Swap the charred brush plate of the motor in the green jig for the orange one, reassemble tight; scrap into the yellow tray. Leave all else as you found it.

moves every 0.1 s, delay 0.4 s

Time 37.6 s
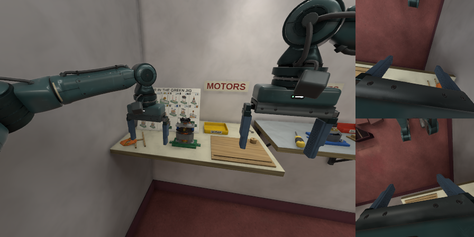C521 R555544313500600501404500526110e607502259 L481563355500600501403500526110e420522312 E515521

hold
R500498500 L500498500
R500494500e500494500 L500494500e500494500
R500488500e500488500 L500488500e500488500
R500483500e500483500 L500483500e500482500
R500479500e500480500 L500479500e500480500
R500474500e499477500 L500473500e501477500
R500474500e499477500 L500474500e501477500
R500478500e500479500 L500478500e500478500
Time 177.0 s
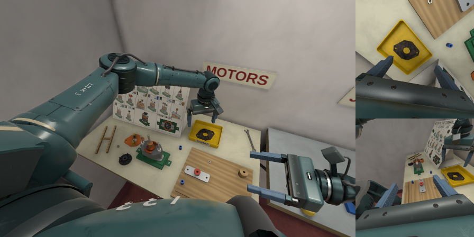C544 R554594294414531540542500591092e635562206 L532618362500600500402500479108e464543335 E524544

L445502495
L447506495500502501500
L448510495
L448514495499502500500
L448517495e462504477
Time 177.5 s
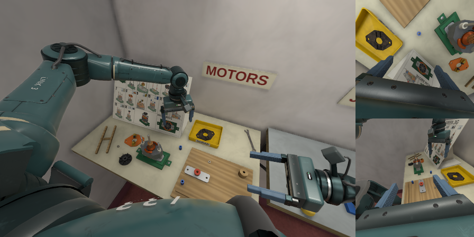C544 R555594294414531540542500591092e635562206 L503614360500600500402500482108e435539333 E524544

L449518495500501500500e465503476
L451518496500501501500
L454522495499502501500
L461525497500502500500
L476526498
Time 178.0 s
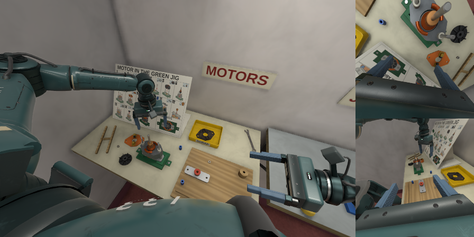C544 R555594294414531540542500591092e635562206 L474620357500600499401500485108e412541322 E524544

L490523499
L498514500
hold
L500500500
hold
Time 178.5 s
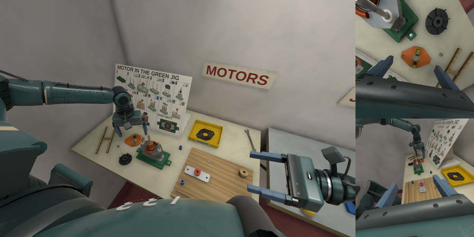C544 R555594294414531540542500591092e635562206 L453632355500600500401500488108e400545312 E524544

hold
L500505500
L500510500
L500512500
L500511500
L500509500
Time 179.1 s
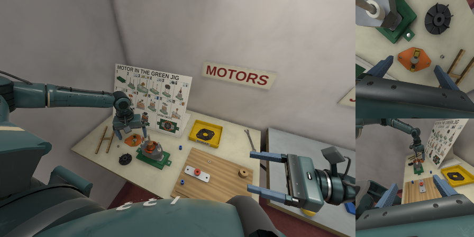C544 R555594294414531540542500591092e635562206 L452636355500600500401500488108e400546312 E524544

L500506500
hold
L500501500
L500501500500500500460
L500501500500500500460
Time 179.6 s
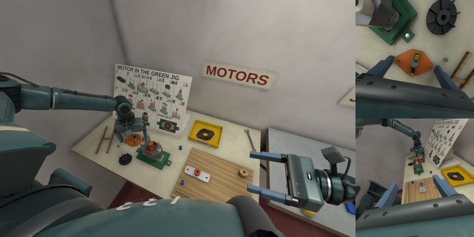C544 R555594294414531540542500591092e635562206 L452642355500600500401500488108e402547314 E524544

L500501500500500500460
L500501500500500500460
L500501500499500500490
L500501500499500500490
L500500500500501500490
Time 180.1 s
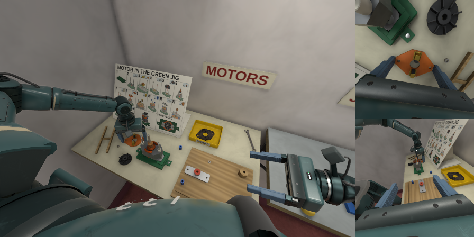C544 R555594294414531540542500591092e635562206 L452642355500600500401500488096e402548314 E524544

L500491499500502500500
L501479499500503500500
L506465496500507500500e493489494
L510456492500510500500e491488492
L514452488500512500500e493489491
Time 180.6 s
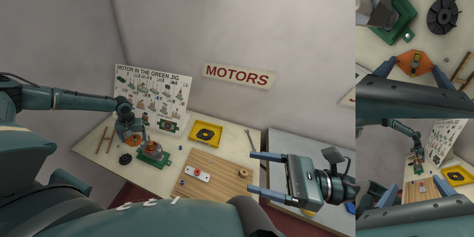C544 R554594294414531540542500591092e635562206 L452642355500600500401500489095e402547314 E524544

L517453485499512500500e496490494
L519454484499512500500e500490499
L521457482500512500500
L526462478500512500500
L531470473499512500500
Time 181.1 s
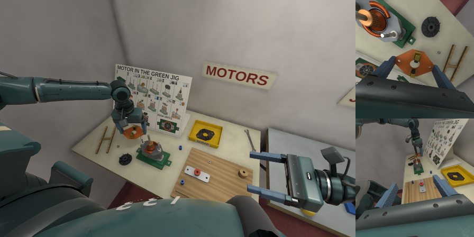C544 R555594294414531540542500591092e635562206 L457620351500600500400500505095e398543310 E524544

L532480473499512500500
L529490475500512500500
L519506483500510500500
L510520491500508500500e509501508
L504525496e505503505
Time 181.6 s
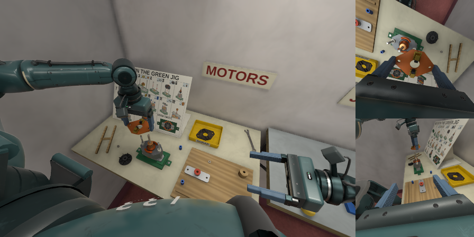C544 R555594294414531540542500591092e635562206 L471600339500600500404500528095e400538312 E524544

L502522499
L500513500
L500504500500501500500
hold
hold
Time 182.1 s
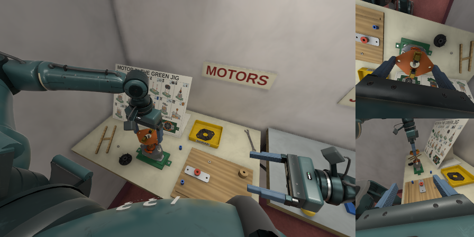C544 R555594294414531540542500591092e635562206 L478607332499600500409499541095e406537317 E524544

L500503501
L500506501
L500511501
L500516501
L500520500
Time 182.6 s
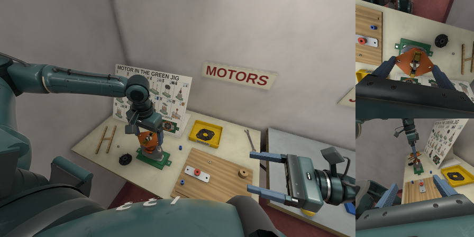C544 R555594294414531540542500591092e635562206 L478609332499600500409499542095e406538318 E524544

L500520500
L500516500
L500511500
L500505500
hold
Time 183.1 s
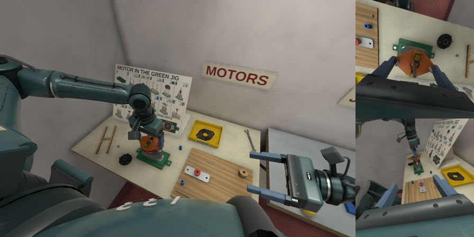C544 R554594294414531540542500591092e635562206 L478617332499600500409499542095e407540319 E524544

hold
hold
L500500500500500500512
hold
hold
hold
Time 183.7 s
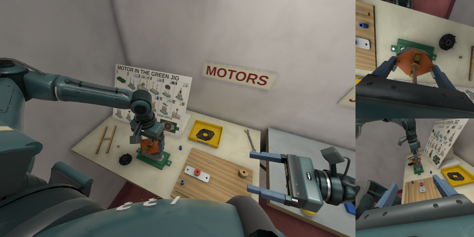C544 R555594294414531540542500591092e635562206 L479621333499600500409500542095e408542319 E524544

L500498500
L500490500500499500500
L500479500500498500460
L500466500500497500460e494486495
L501458500500496500460
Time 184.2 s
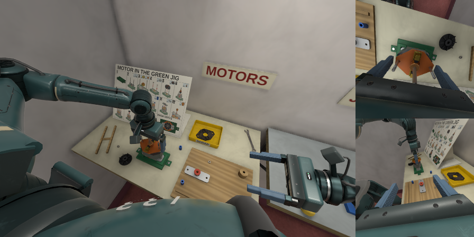C544 R554594294414531540542500591092e635562206 L478621333499600500409500542107e408542319 E524544

L506463502500496500460
L513476504500496500460
L525495508499495500460
L535512512500495501460
L539525513500495501466
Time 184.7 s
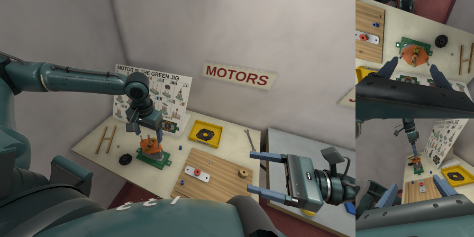C544 R555594294414531540542500591092e635562206 L479605333500600500407500537080e406537318 E524544

L538533512500494500500
L534538511500494499500e538512517
L531540510500495499500
L526543509501495500500
L520544506501495500500
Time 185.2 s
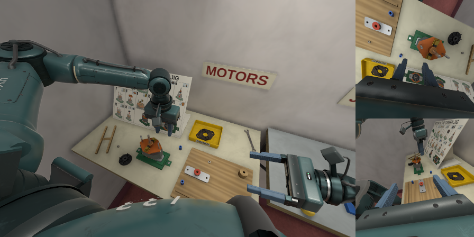C544 R554594294414531540542500591092e635562206 L495608338499600499404499528035e420536327 E524544

L510538503501496500500
L503527501500497499500
L500514500
L500504500
hold
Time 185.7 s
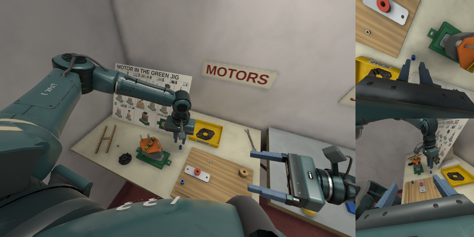C544 R555593294414531540542500591092e635562206 L509629342499600499402499519023e439545334 E524544

hold
L500506501
L501511501e504503500
L500511500e507502501
L500508500e503503500
L500505500e501503500
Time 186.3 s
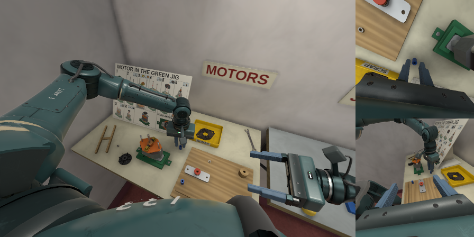C544 R555593294414531540542500591092e635562206 L510635342500600499401500517023e441549334 E524544

L500501500
hold
L500499500500500500477
hold
hold
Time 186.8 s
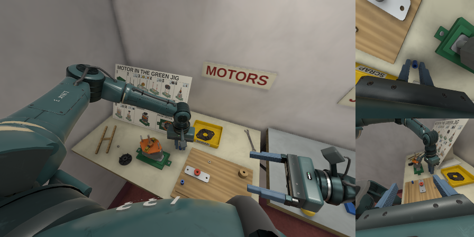C544 R555594294414531540542500591092e635562206 L510640342500600499401500517023e443551334 E524544

hold
L500498500
L499489500500501500500
L497478500500502500500
L488466498500504500500
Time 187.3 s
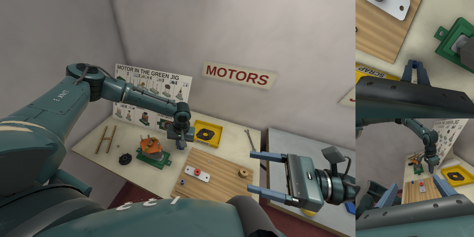C544 R554594294414531540542500591092e635562206 L510640342500600499401500517013e443551334 E524544

L478458497500505500500
L469457495500506500500
L464459494500506500500e460478485
L462460494500506501500
L462461494499506501500
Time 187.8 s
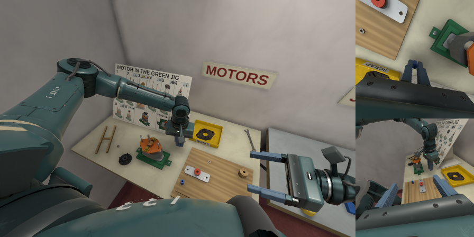C544 R554594294414531540542500591092e635562206 L507631342500600500402500520013e438546333 E524544

L460463494499506500500
L458469494499506500500
L460485495500506501500
L466502495500506501500
L479515497
